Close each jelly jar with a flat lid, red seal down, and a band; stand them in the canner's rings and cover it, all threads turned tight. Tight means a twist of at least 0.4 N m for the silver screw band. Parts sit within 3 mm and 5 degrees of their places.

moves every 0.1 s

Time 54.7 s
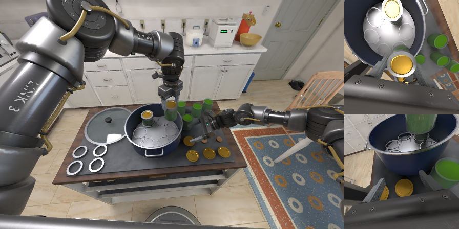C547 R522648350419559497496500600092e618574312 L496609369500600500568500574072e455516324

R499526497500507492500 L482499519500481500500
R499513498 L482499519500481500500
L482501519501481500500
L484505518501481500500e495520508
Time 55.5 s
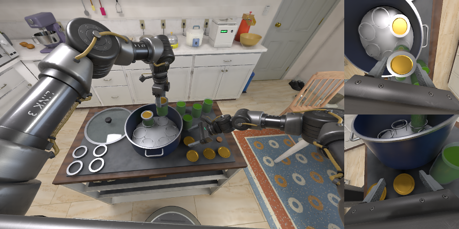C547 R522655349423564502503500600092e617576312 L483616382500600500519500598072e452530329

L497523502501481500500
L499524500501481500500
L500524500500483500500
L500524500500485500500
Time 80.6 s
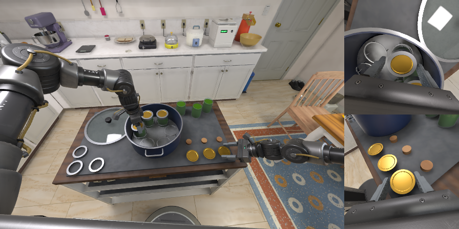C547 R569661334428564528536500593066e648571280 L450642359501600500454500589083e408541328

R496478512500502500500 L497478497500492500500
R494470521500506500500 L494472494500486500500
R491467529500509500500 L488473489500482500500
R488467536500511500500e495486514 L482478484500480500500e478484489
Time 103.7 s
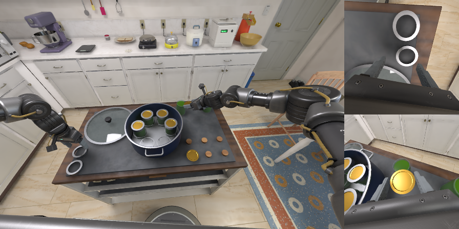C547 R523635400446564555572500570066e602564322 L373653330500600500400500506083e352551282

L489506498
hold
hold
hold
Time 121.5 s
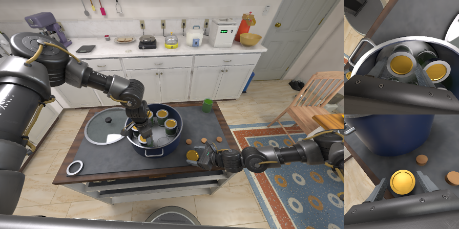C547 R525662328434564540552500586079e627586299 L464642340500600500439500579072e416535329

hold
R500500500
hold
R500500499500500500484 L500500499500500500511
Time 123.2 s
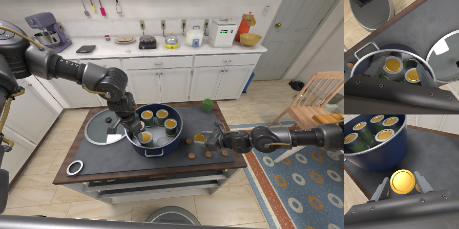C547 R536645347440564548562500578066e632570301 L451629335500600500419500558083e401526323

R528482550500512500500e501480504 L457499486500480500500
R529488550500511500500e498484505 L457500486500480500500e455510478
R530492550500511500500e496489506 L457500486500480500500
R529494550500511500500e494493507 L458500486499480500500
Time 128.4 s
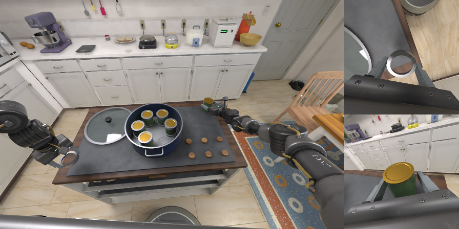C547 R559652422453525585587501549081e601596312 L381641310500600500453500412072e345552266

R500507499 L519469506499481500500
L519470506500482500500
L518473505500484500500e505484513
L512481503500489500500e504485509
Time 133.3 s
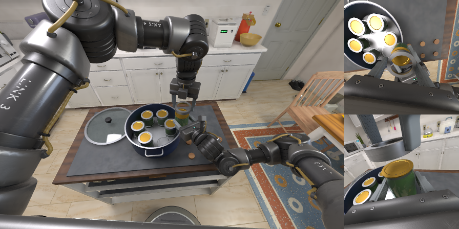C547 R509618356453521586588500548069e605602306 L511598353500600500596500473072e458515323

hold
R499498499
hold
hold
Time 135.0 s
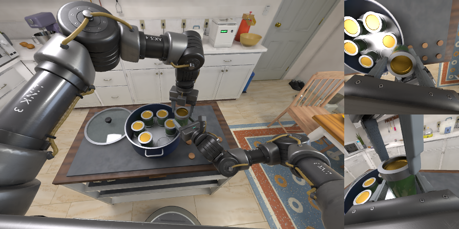C547 R509618356453521586588500548069e605602306 L510608354500600500596500473072e458522325

R499498499501493500500 L500505499500523500500
R498497499501485500500 L500502499500543500500e503491496
R498496499501481500500 L501501499500555500500
R498496499500480500500 L501501499500558501500e507485492
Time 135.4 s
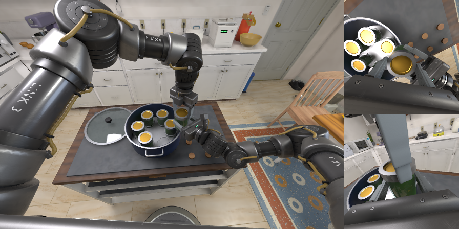C547 R508618356439520577578499562069e613590308 L510608354501600501572500431072e458519324

R498497498500480500500 L501501498499559501500
R498496498500480500500 L500501498500558501500
R498497498501480500500 L500501499500559501500
R498497499501480500500e506474504 L500501499500559501500
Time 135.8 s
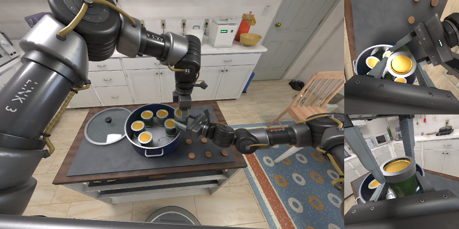C547 R507618355420520557558500582069e620577309 L510609354500600500499500400072e460514322

R499497499500480500500 L500501500500558501500e504496497
R499497498500481499500 L500501499500558500500e501501500
R499498499500481499500 L500501499500558500500e500502501
R499497499500481500500 L499501500500558501500e501502500
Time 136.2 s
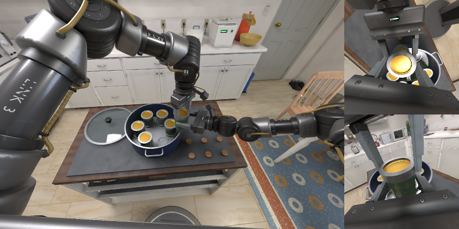C547 R507618355409521536536499593069e620569311 L510609353501600500434500425072e461512321

R499497498500481500500 L500500500500558501500e501502501
R500497498500481500500 L500501499500558501500
R500497498500480500500 L500500499500558500500e501498499
R499498497500480500500 L500501499500558500500e500502501
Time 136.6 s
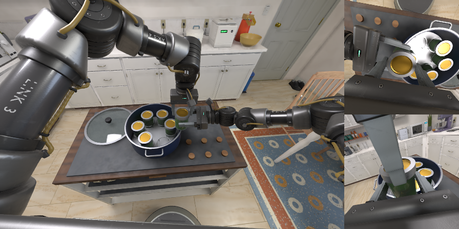C547 R507617354402521505505499600069e616566314 L510609354500600500400500508072e461512320

R499498497500481500500 L499501499500557500500e500502501
R499498498500481500500 L499501500500557500500e501501500
R500497498500481500500 L500500500500558500500e500502501
R500497497500481500500 L500500499500559501500e500503502
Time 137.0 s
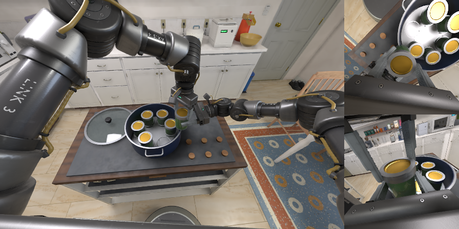C547 R508617353405521478478499598069e608566319 L511608354501600500437500577072e461512321

R499498497500481500500 L499501499500558501500
R499499497500480500500 L499501499500558501500e501500499
R499498498500481500500 L499501499500557500500e501501500
R500498498500481499500 L500501499500558500500e500502501
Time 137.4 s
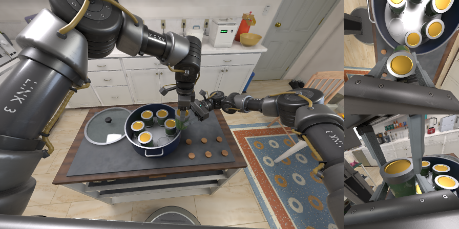C547 R508617352413521456455499589069e596568324 L510608354500600500503500600072e461512321

R500498498500481499500 L499501499500558500500e500501501
R499499497500481500500 L499501499500558501500e500502501
R499499498500481500500 L499501499499557501500
R499499498500482500500 L499501499499554501500
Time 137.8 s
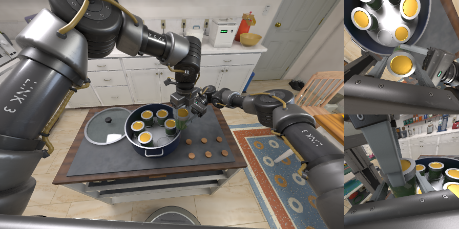C547 R509617351430521432430499571069e580572327 L511609354500600501581500559072e462512320

R499498498500488500500 L499500499500535500500
L499501498500515500500
L501500498
hold
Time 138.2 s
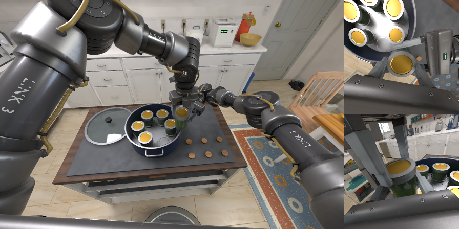C547 R508617351435522427425499566069e574574327 L510609354500600501594499534072e462510319

hold
R500499498500496500523
hold
L500500498499504500500
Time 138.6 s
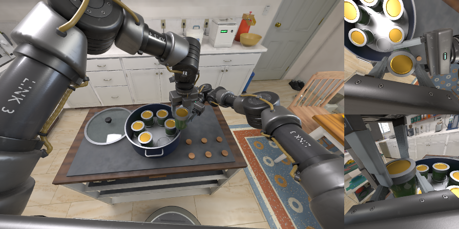C547 R508617351435522427425499566070e574574327 L510609354500600501594499534072e463510319

R501499497
hold
hold
R501500500500503500500
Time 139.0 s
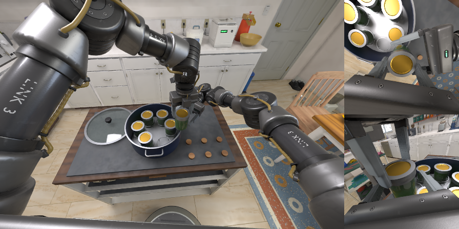C547 R508617351437521425423499564092e572575327 L510609353500600500595500531072e463511319

R503500502499511500500 L500497500
R506499504500518500500
R508499505500521500500
R508499505500521500500
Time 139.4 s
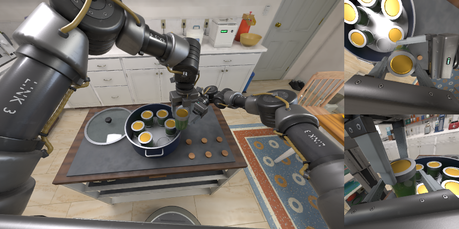C547 R510617352423521439438499578092e587571326 L510609353500600500595500531072e463511319

R506500505500521500500
R509500506500517500500
R516500509
R527499512 L494498497500497500500
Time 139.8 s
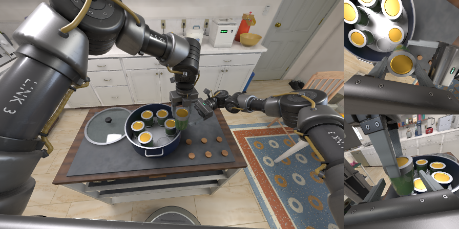C547 R514617356412521458457500590092e600568322 L510609354500600500595500531072e463511319

R536500514 L483498492500493500500
R543500514 L469498487500488500500
R544500511 L459498482500484500500
R546499509 L456503480500481500500
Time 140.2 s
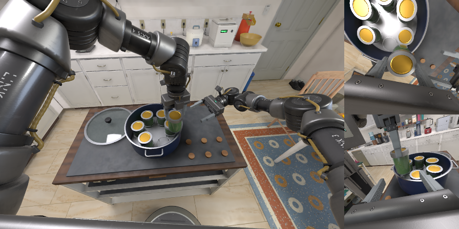C547 R528617361412521458457500590092e604571320 L502609350500600500591500542072e451508320

R546499506 L459513481500480500500
R542500504 L469527486499480500500
R535501503 L482540492499480500500
R523500502 L494542497500483500500
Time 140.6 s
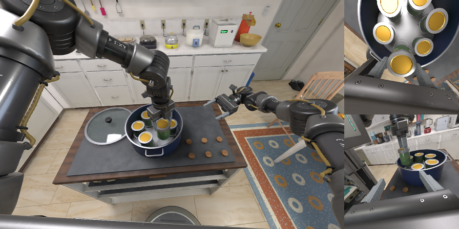C547 R548617364412521458457499590092e608573318 L487620343500600500573500569072e439514325

L499538498500487500500
L500524499500491500500
L499510498
hold
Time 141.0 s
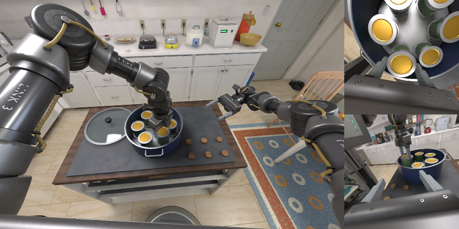C547 R550617364412521458457500590092e608574317 L487632343500600500563500578072e440523328

R500499499
hold
hold
hold
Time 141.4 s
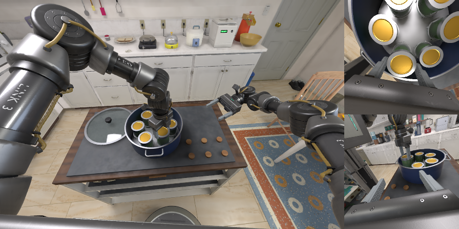C547 R550617364412521458457500590092e608574317 L487632343500600500563500578072e440523328

hold
L501505500500493500500
L502512500500485500500
L501518500500481500500
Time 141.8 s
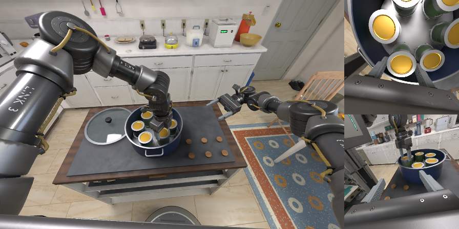C547 R550617364412521458457499590092e608574318 L487635343500600500552500586072e440526329

L500517500500482500500
L500516499500487500500
L500513499500493500500
L500507499
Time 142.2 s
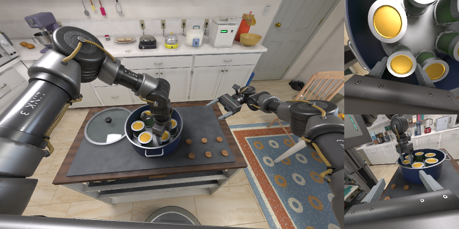C547 R550617364412521458457500590092e608574318 L487642343500600500537500593072e440533331

hold
hold
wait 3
L500500500500500500511
hold
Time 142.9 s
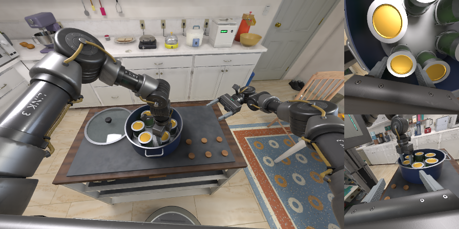C547 R550617364412521458457500590092e608574318 L487643343500600500537500593073e441534331

hold
hold
L500495499
L499486500
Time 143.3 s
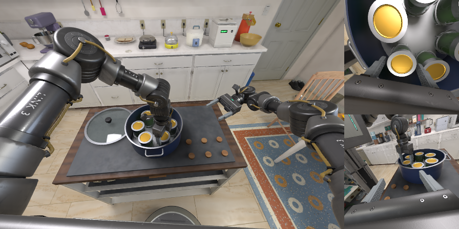C547 R550617364412521458457500590092e608574318 L487642343500600500538500593083e440533331

L493476503500499500500
L484468506500497500500
L471470512500493500500
L459481518500488500500
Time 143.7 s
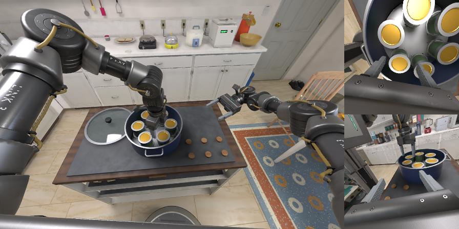C547 R550617364412521458457499590092e608574318 L479630346500600500531500595083e433525329

L451492521500484500500e454502497
L448498523500483500500e454508497
L447501523500483500500
L449500523500484500500e461509494
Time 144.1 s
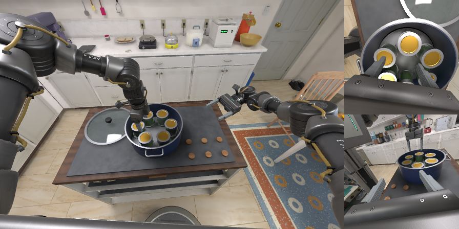C547 R550617364412521458457500590092e608574317 L458629355500600500508500600083e415526327

L449500522500484500500e462512493
L449499522500484500500e466510492
L449501522500483501500
L449502523500483501500e474510492
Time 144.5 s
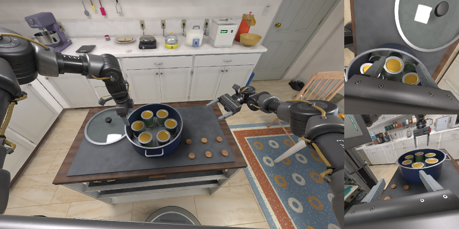C547 R550617364412521458457500590092e608574318 L437629364500600500484500599083e401530324

L449507522500483500500e476518494
L451512522500484500500
L452517521501484500500
L454520521501484501500
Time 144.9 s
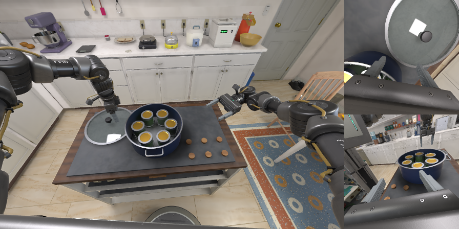C547 R550617364412521458457500590092e608574318 L416635372501600500462500592083e394537322

L454523520501483501500e495527501
L455524520500483500500e500529503
L459522518500485500500e504526505
L466517516501488500500e507522504
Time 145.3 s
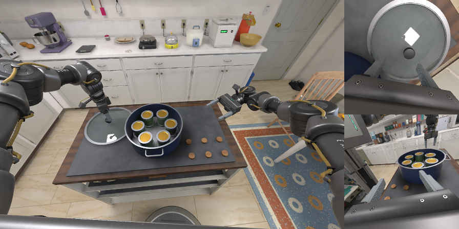C547 R550617364412521458457500590092e608574318 L398644380501600499442501582083e393548323

L478512510501492501500
L490505504
hold
hold
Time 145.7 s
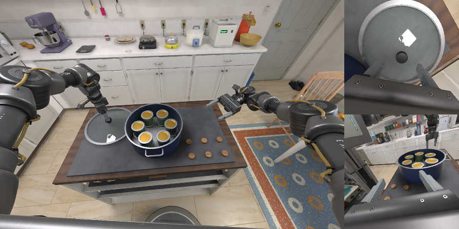C547 R550617364412521458457499590092e608574318 L394646381500600500438500579083e395553324

hold
L500508500500500500472
L500516500
L500522500
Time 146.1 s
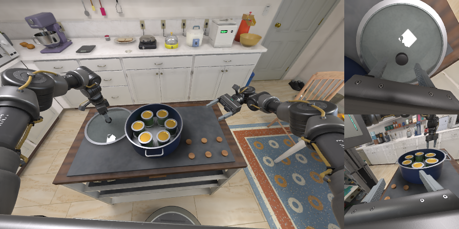C547 R550617364412521458457500590092e608574318 L394650381500600500438500579064e396555324

L500522500
L500519499
L500514500
L500507500
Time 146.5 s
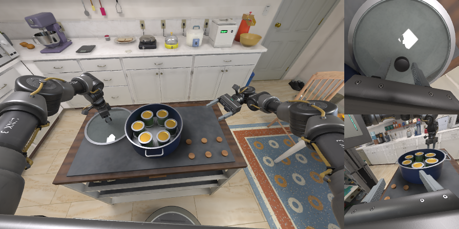C547 R550617364412521458457500590092e608574318 L394658381500600500438500579055e398560325

hold
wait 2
L500500500500500500460
L500500500500500500460
L500500500500500500460
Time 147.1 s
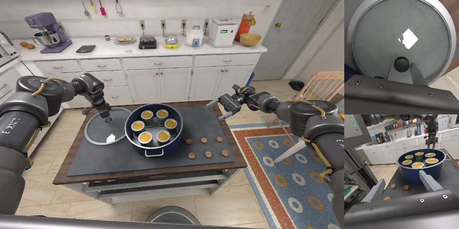C547 R550617364412521458457500590092e608574318 L394658381500600500438500579040e398561325

L500500500500500500460
hold
hold
L500495500
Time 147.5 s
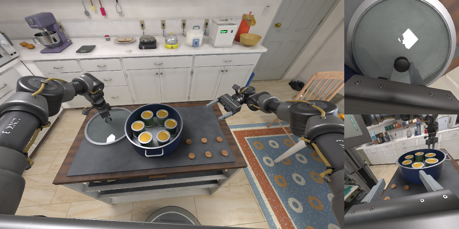C547 R550617364412521458457499590092e608574318 L394658381500600500438500579038e398561325

L500486500
L498472500
L497459500
L495449500
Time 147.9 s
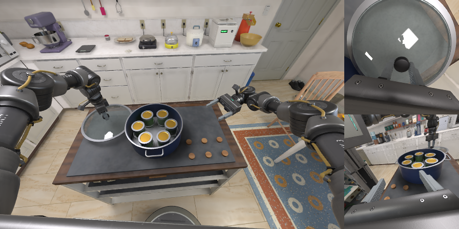C547 R550617364412521458457500590092e608574317 L393647381500600500438500579038e396554324

L494446501
L494446502
L495448501
L504453498
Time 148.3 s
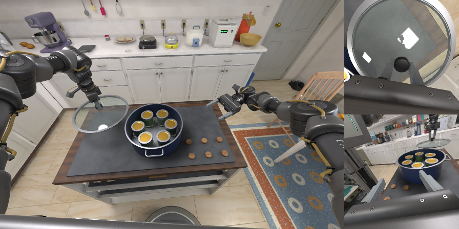C547 R550617364412521458457500590092e608574317 L391626382500600500438500579038e394541322

L520462493
L535474489
L544487488
L548496487
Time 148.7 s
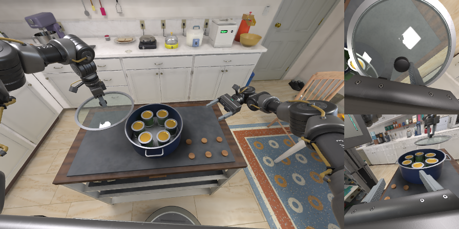C547 R550617364412521458457500590092e608574318 L402618379499600500438500578038e393533320

L549499487
L549499486e511492503
L549499486e515490504
L548498485e517493506
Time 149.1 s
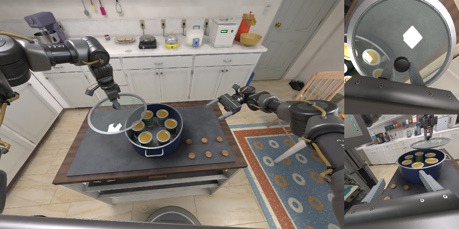C547 R550617364412521458457500590092e608574317 L425618374500600500438500578038e397531321

L549498485e518497507
L549498486e521499508
L548499486e523500508
L548499487e526495507
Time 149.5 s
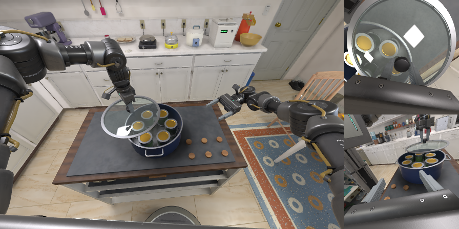C547 R550617364412521458457500590092e608574317 L445619368500600500438500578038e405530325

L548498486e531491507
L548497486e531492506
L548498486e532497506
L544499487e531501506
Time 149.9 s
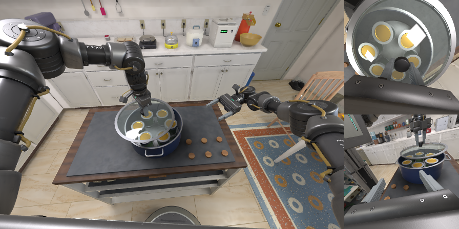C547 R550617364412521458457500590092e608574318 L464619364500600500438500578038e417528328

L537499489e526501504
L524498493e518499502
L512498496
hold
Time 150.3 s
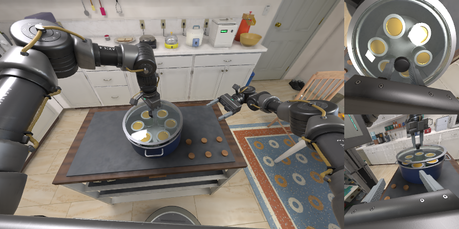C547 R550617364412521458457500590092e608574317 L473619361500600500438500579038e425529329

hold
hold
L500506500
L501514500
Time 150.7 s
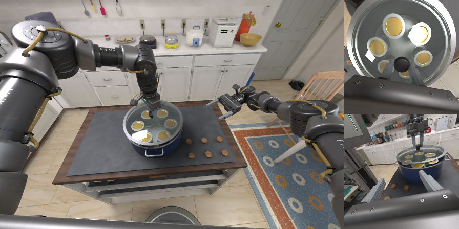C547 R550617364412521458457500590092e608574318 L473622362500600500438500579038e425530330

L501518499
L500514500
L499507500
L500501499
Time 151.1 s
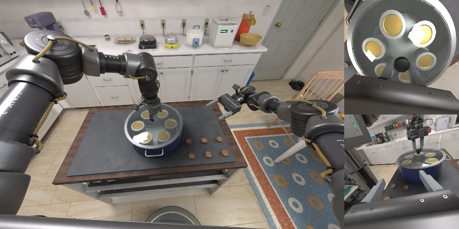C547 R550617364412521458457500590092e608574317 L473627362500600500438500579038e426534330

hold
hold
hold
hold
L499499500500500500532
